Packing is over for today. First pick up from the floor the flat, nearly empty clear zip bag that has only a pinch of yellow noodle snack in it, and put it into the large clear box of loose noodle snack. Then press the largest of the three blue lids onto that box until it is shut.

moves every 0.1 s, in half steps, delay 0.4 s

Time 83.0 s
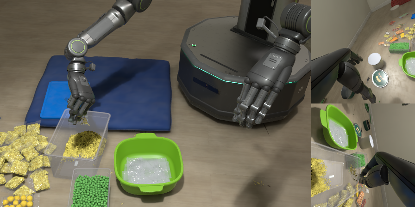C538 R442732520461583460568496427000t514547649i519564650m508553575r488552567l474550561e492656617 L575660456500600500568500574114t518513647i525376648m505375649r485375645l467377622e654657502

R501508502e497506495 L501508502e496512502
R501522502e498522496 L501524502e496528502
R501538502e498538496 L499540503e496544502
R501554502e495542491 L498556501e496556505
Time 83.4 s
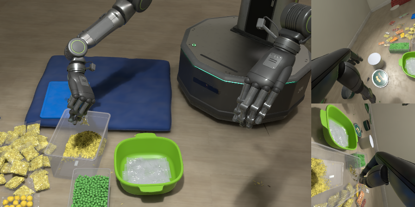C538 R442732520461583460568496427000t514547649i519564650m508553575r488552567l474550561e493656617 L575660456500600500568500574114t518513647i525376648m505375649r485375645l467377622e654657502

R501562502e495540487 L500562500e496562506
R501560502e496542488 L500560500e498560505
R503556501e498546492 L501556502e497558504
R501552502e497550495 L501552502e496556502
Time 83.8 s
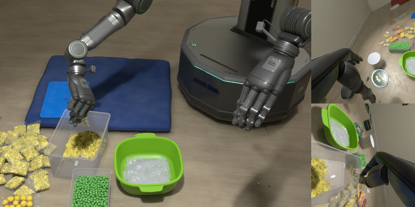C538 R442735520461583460568496427000t514547649i519564650m508553575r488552567l474550561e492658617 L575663456500600500568500574114t518513647i525376648m505375649r485375645l467377622e654660502

R501552502e498552496 L501552502e496556502
R501552502e498552496 L501552502e496556500
R501552502e498552496 L501552502e496558502
R501552502e498550496 L499554503e496558502
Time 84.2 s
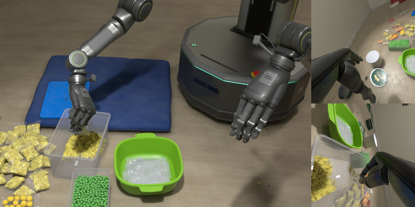C538 R442746520461583460568496427000t514547649i519564650m508553575r488552567l474550561e492666616 L575673455500600500568500574114t518513647i525376648m505375649r485375645l467377622e654669503

R501552502e498552496 L498552501e496556502
R501552502e498552496 L498552501e496556500
R501550502e500556500 L500548500e497554499
R503540501e501564506 L501540502e497550495
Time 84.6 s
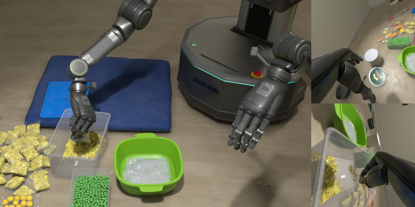C538 R442754520461583460568496427000t514547649i519564650m508553575r488552567l474550561e492675616 L575682456500600500568500574114t518513647i525376648m505375649r485375645l467377622e654678503

R503526501e502550508 L501528502e497536495
hold
hold
R501498502
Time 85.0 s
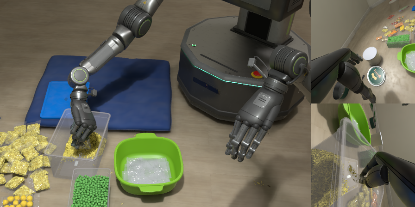C538 R442763520461583460568496427000t514547649i519564650m508553575r488552567l474550561e492684616 L575691456500600500568500574114t518513647i525376648m505375649r485375645l467377622e654687503

hold
hold
hold
hold
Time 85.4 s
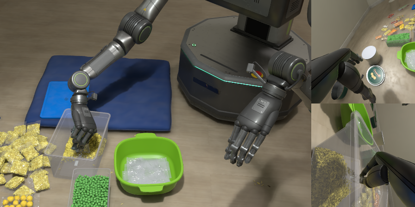C538 R442767520461583460568496427000t514547649i519564650m508553575r488552567l474550561e492690617 L575694456500600500568500574114t518513647i525376648m505375649r485375645l467377622e654692502

hold
hold
hold
hold
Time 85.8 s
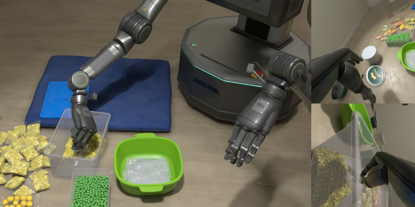C538 R442767520461583460568496427000t514547649i519564650m508553575r488552567l474550561e492690617 L575695456500600500568500574114t518513647i525376648m505375649r485375645l467377622e654692502

hold
hold
Rt504510497i501491497m500500501r500499501
Rt504500499i500501499m500499506r500500503l501498503
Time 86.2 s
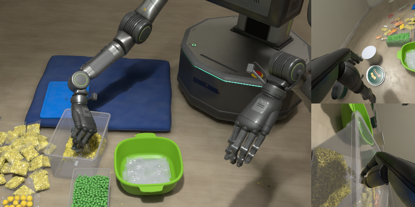C538 R442767520461583460568496427000t514547649i519564650m508553575r488552567l474550561e492690617 L575695456500600500568500574114t518513647i525376648m505375649r485375645l467377622e654692502

Rt504488500i499512500m500498507r500496507l501498505
Rt503485499i499514499m500499507r500498506l501498506
Rt501486500i499514500
Rt500493500i499507500m500500503r500500502
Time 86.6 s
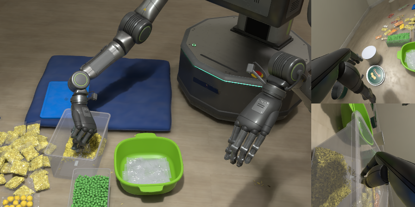C538 R442767520461583460568496427000t514547649i519564650m508553575r488551567l474550561e492690617 L575695456500600500568500574114t518513647i525376648m505375649r485375645l467377622e654692502

Rt500498500m500500503r500500502l500500502
Rr500500502l500500502
Rm500500503r500500502l500500502
Rr500500502l500500502
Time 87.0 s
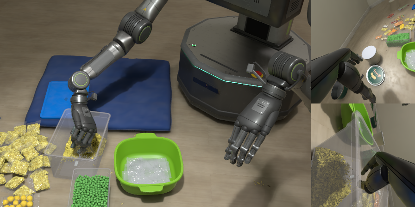C538 R442767520461583460568496427010t518536648i519575649m508552583r488548574l474547566e492690617 L575695456500600500568500574114t518513647i525376648m505375649r485375645l467377622e654692502

Rr500500502
Rr500499502l501499501
hold
hold
